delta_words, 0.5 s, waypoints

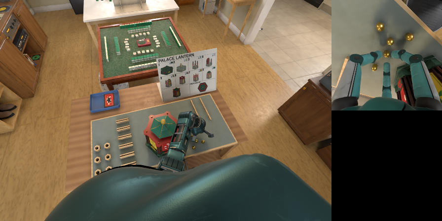R 164 846 376, 0 100 0, -94 0 -33, 27, tips 0 -22 152, 19 11 152, -19 11 152. Base. Head -37 57. Camera 893, 0 84 54, 100 0 0

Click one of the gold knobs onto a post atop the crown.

R down 17 away 1 cw 1 close 15t500509500i493496500m507496500 B500500500
